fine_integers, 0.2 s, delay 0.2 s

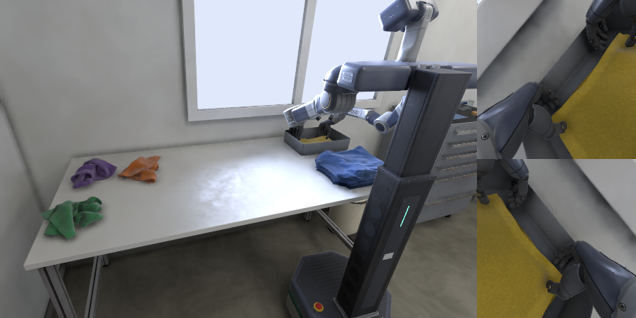R 689 -191 834, -5 -2 -100, 92 39 -5, 37, tips 15 21 124, 21 73 125, 4 73 125, -12 72 122, -28 75 109. L 675 12 837, -4 1 -100, -97 26 5, 36, tips 15 -21 125, 21 -72 125, 4 -73 125, -12 -73 122, -28 -75 109. Base. Camera -753 832 1491, 85 -25 -46, -26 -96 4
68860,-19074,83396,-17136,-25981,699,3707,1501,2068,12404,2106,7265,12537,402,7286,12527,-1205,7229,12150,-2783,7493,10947,67500,1239,83652,19000,-24669,-591,3633,1491,-2117,12472,2094,-7246,12526,437,-7255,12529,-1230,-7270,12155,-2792,-7498,10916,0,0,0

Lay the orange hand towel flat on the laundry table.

68877,-18997,83415,-17136,-25989,703,3660,1546,2066,12400,2109,7245,12534,394,7294,12552,-1204,7237,12147,-2781,7512,10946,67482,1365,83669,19001,-24662,-591,3654,1445,-2110,12405,2101,-7267,12530,434,-7248,12532,-1281,-7336,12205,-2784,-7505,10913,-3,26,1
